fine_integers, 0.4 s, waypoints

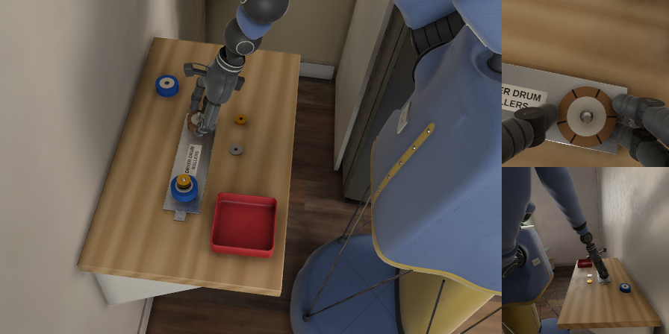R 603 -65 46, 33 6 -94, 16 -99 0, 49, tips 0 -37 177, 15 36 178, -15 35 178. Base. Camera 436 722 968, 3 -59 -81, -99 -13 6
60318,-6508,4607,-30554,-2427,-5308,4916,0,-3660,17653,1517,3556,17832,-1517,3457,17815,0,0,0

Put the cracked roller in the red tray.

60402,-6509,5580,-30585,-2456,-5260,3416,0,-2392,17355,1517,2455,17632,-1517,2459,17615,-33,20,0
